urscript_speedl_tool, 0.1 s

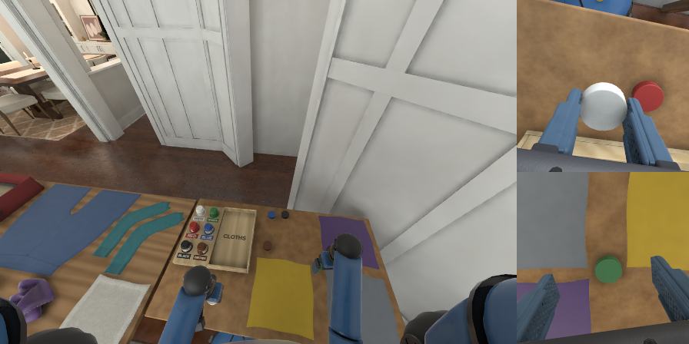R 276 757 215, 0 100 0, -100 0 -4, 94. L -169 781 128, 0 100 0, -99 1 14, 43. Base. Camera 875, 0 70 71, 100 0 0

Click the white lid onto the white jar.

speedl(in_tool([0.000, 0.000, 0.000, 0.00, 0.00, 0.00]), a=5) # right
rq_move(0) # right
speedl(in_tool([-0.183, 0.097, -0.046, 0.00, 0.00, 0.00]), a=5) # left
rq_move(164) # left
set_base([0.000, 0.000, 0.00])
